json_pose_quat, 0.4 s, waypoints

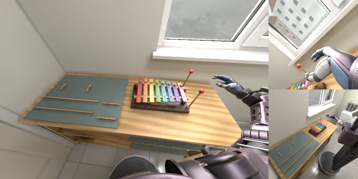R 403 -579 204, 54 84 0, 84 -54 2, 45, tips 13 10 104, 20 68 106, 5 68 105, -8 33 56, -18 33 50. Base. Head -13 47. Camera 127 -22 554, 66 -15 -73, -22 -97 0
{"arm": {"position": [0.403, -0.579, 0.204], "rotation": [0.331, -0.618, -0.346, -0.623], "gripper": 0.045, "thumb": [0.013, 0.010, 0.104], "index": [0.020, 0.068, 0.106], "middle": [0.005, 0.068, 0.105], "ring": [-0.008, 0.033, 0.056], "little": [-0.018, 0.033, 0.050]}, "base": [0.000, 0.000, 0.000], "head": [-0.226, 0.824]}

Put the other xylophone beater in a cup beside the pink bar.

{"done": true}
